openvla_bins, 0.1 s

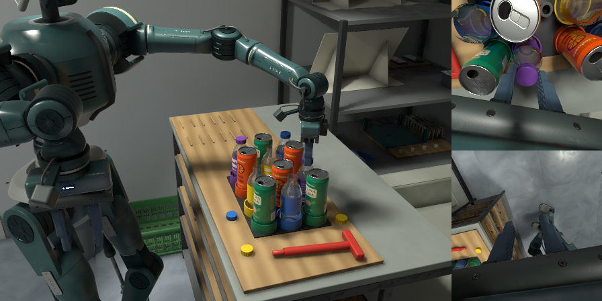R -218 134 680, 2 89 46, -97 13 -20, 36. L 227 21 1231, 2 89 46, 16 -46 87, 30. Base. Camera 763, -2 -89 -46

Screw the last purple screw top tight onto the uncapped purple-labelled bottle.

128 128 128 128 128 128 84 128 129 129 128 164 146 2 128 128 128
